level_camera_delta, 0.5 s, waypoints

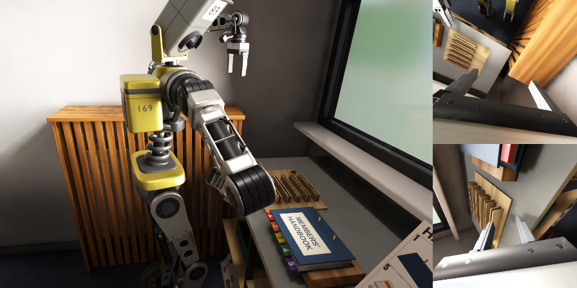R 158 534 755, 68 62 39, -43 77 -48, 45. L 93 123 1131, 0 100 0, -42 0 91, 110. Base. Camera 590, 1 39 92, 100 -4 0

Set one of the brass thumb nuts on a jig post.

R514499669458469548500 L500500500 B500500500
